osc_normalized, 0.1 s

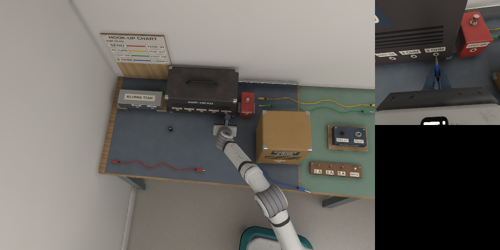R 688 426 56, 66 7 -75, 10 -100 -1, 14. Base. Camera 105 351 1609, 32 16 -93, 21 -97 -10

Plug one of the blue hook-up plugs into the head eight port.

[0.013, -0.004, 0.002, 0.000, 0.000, 0.000, 1.00, 0.000, 0.000, 0.000]
